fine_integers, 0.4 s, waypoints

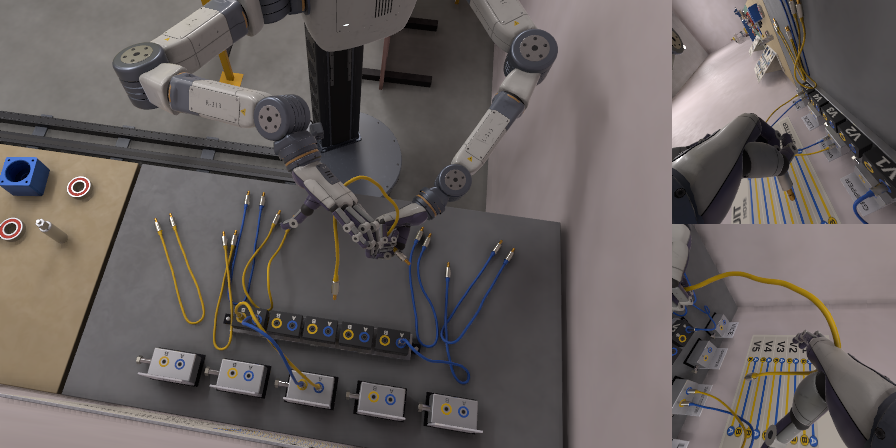R 679 -296 390, 65 -41 -64, 65 74 19, 96, tips 15 -35 107, 21 129 108, 4 129 109, -12 130 105, -30 123 86. L 687 -179 179, 81 -53 -24, 55 83 2, 0, tips 35 -65 102, 21 -42 64, 5 -41 64, -10 -38 58, -22 -37 55. Base. Camera 962 -377 1184, -36 12 -92, 34 94 -1
67864,-29643,39009,8953,20861,-1594,9600,1461,-3522,10693,2109,12872,10770,422,12931,10917,-1221,12960,10503,-3005,12325,8564,68652,-17881,17888,5442,17474,-3963,0,3497,-6515,10168,2051,-4198,6363,508,-4075,6401,-989,-3799,5843,-2168,-3743,5453,0,0,0

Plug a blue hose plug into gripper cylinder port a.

68930,-30121,42321,7408,18704,-3134,9600,1470,-3519,10691,2103,12876,10764,421,12934,10910,-1216,12963,10496,-3014,12466,8370,68638,-17897,17872,5446,17473,-3969,0,3368,-6535,10143,2151,-4299,6263,586,-4005,6367,-997,-3803,5835,-2131,-3733,5446,0,-1,-1
